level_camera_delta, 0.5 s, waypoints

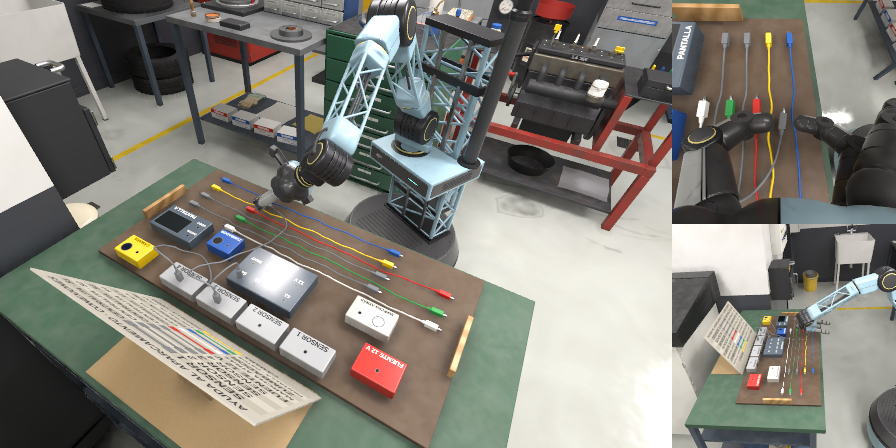R -157 648 799, -59 69 42, 57 0 82, 24, tips 0 -25 158, 30 125 157, 0 22 160, -30 122 159. Base. Camera 704, 3 68 73, 100 -5 0

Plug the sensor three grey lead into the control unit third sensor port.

R500533496499508500499t500500500i500500500m500500500r500503497 B500500500
